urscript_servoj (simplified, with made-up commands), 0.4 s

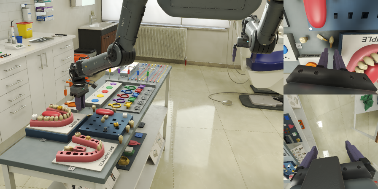R joints 32 -2 -3 69 2 -101 2, 606 -212 305, 0 0 -100, 0 -100 0, 94. L joints 2 9 59 63 -10 -72 28, 241 610 64, 0 0 -100, -98 21 0, 21. Torso joints 785. Base. Camera -1032 -28 690, 91 22 -37, 24 -97 3
right: servoj([0.5568, -0.0293, -0.0610, 1.2114, 0.0360, -1.7681, 0.0320])
right: rq_move(0)
left: servoj([0.0311, 0.1575, 1.0347, 1.1056, -0.1769, -1.2509, 0.4854])
left: rq_move(199)
set_torso([0.785])
set_base([0.000, 0.000, 0.0000])

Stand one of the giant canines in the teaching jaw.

left: servoj([0.0492, 0.1845, 1.0241, 1.0236, -0.1530, -1.2040, 0.4931])
set_base([0.000, 0.000, 0.0001])
